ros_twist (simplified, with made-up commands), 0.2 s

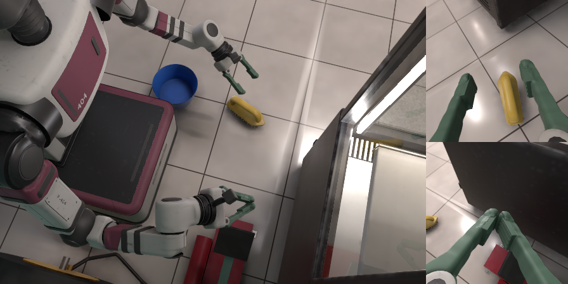R 500 -112 454, 72 43 -54, 38 -90 -21, 0. L 412 328 236, 75 -29 -59, -37 -93 0, 60. Camera 451 -321 1379, -7 34 -94, 96 27 2

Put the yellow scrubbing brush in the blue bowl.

right_twist: {linear: {x: 0.000, y: 0.000, z: -0.089}, angular: {x: 0.00, y: 0.00, z: 0.00}}
right_gripper: {position: 0.000}
left_twist: {linear: {x: 0.003, y: -0.002, z: -0.090}, angular: {x: 0.00, y: 0.00, z: 0.00}}
left_gripper: {position: 0.060}
